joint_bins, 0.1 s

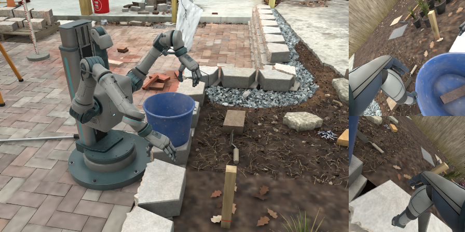R joints 161 -3 -17 98 60 -49 -53, 584 -246 454, 0 0 -100, 92 40 0, 93, tips 15 -10 122, 21 103 119, 4 105 123, -13 105 119, -28 102 98. L joints 154 34 63 87 -33 -100 75, 509 109 641, -8 0 -100, -100 4 8, 60, tips 15 -10 122, 21 -85 123, 4 -85 123, -13 -85 120, -27 -86 105. Torso joints 148. Camera 1187 -1079 1273, -46 72 -52, 85 53 -2

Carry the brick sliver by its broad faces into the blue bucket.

128 128 128 128 128 128 128 255 128 128 128 128 128 128 128 128 128 128 128 128 128 128 128 122 128 131 119 125 125 124 164 128 128 128 128 128 128 128 128 128 128 128 128 128 128 128 128
